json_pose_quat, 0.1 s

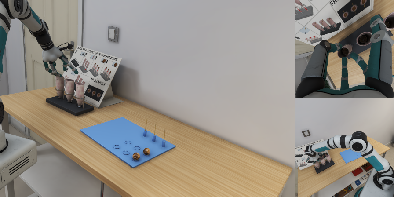R 731 206 1001, 44 -16 -88, -83 29 -47, 34, tips 0 -25 146, 93 -30 143, 15 21 147, -15 20 147, -94 -31 143. Base. Camera -403 -588 1372, 91 24 -34, 30 -95 11
{"arm": {"position": [0.731, 0.206, 1.001], "rotation": [0.138, -0.561, 0.792, -0.197], "gripper": 0.034, "thumb": [0.000, -0.025, 0.146], "index": [0.093, -0.030, 0.143], "middle": [0.015, 0.021, 0.147], "ring": [-0.015, 0.020, 0.147], "little": [-0.094, -0.031, 0.143]}, "base": [0.000, 0.000, 0.000]}

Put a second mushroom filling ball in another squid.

{"arm": {"position": [0.711, 0.168, 1.006], "rotation": [0.126, -0.538, 0.810, -0.198], "gripper": 0.049, "thumb": [0.000, -0.033, 0.146], "index": [0.108, -0.035, 0.132], "middle": [0.019, 0.026, 0.147], "ring": [-0.019, 0.027, 0.147], "little": [-0.105, -0.034, 0.136]}}
